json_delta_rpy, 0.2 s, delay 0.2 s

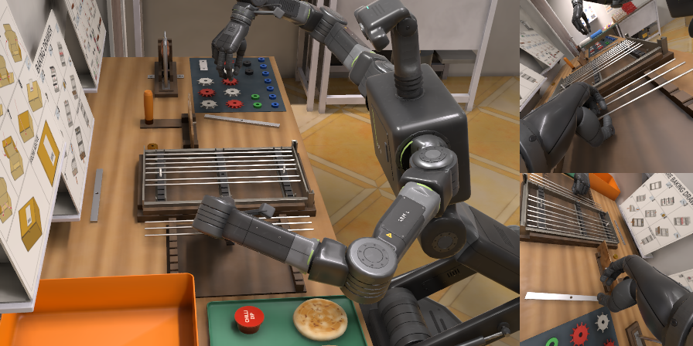R 473 -332 971, 0 0 -100, 63 77 0, 22, tips 15 28 124, 24 65 125, 6 65 125, -10 40 66, -21 40 59. L 517 209 837, -16 -25 -95, -1 97 -25, 4, tips 18 -33 106, 18 -61 108, 7 -43 74, -10 -40 66, -21 -39 59. Base. Camera 639 1454 1803, -12 -83 -54, -99 11 5

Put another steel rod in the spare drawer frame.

{"left": {"grip": 0.00, "thumb": {"thumb_x": -0.1, "thumb_y": -4.6, "thumb_z": -0.1}, "index": {"index_x": 0.0, "index_y": 5.0, "index_z": 0.1}}}
